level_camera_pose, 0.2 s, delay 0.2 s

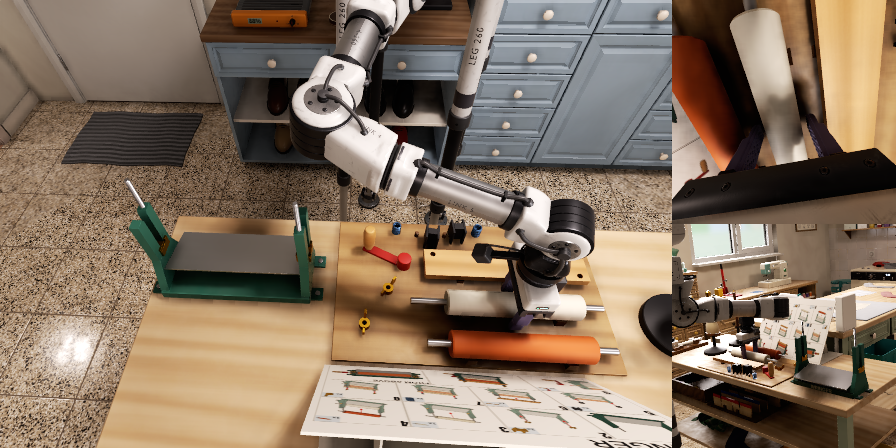R 291 678 324, 0 100 0, 6 0 100, 60. Base. Camera 707, -2 80 60, 100 2 0
R573670331500600500506500600060 B500500500

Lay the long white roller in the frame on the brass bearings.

R573670331500600500506500600035
